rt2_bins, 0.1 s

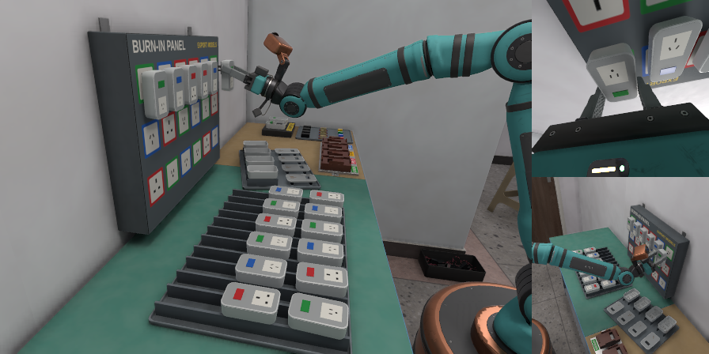R 771 -613 348, 85 -39 36, 41 91 0, 53. Camera 927 427 437, -24 -89 -39, -97 25 4

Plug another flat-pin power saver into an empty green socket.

0 129 127 128 128 128 128 147
